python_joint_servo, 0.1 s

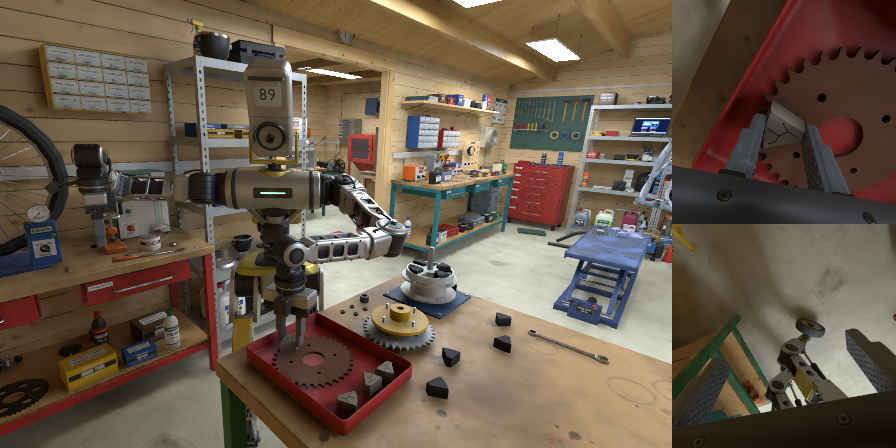R joints 105 106 -78 124 -78 114 80, 243 -442 212, 1 0 -100, -86 -50 0, 110. L joints 73 22 -79 87 -106 94 35, 470 66 41, 0 0 -100, 46 89 0, 35. Torso joints 417. Base. Camera 1182 96 500, -96 9 -26, 9 100 3
right.servo_j([1.837, 1.843, -1.365, 2.161, -1.368, 1.989, 1.395])
right.gripper.move(0.110)
left.servo_j([1.281, 0.379, -1.371, 1.517, -1.845, 1.644, 0.619])
left.gripper.move(0.035)
torso.move(0.417)
base.move(0.000, 0.000, 0.000)

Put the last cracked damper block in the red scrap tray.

left.gripper.move(0.050)
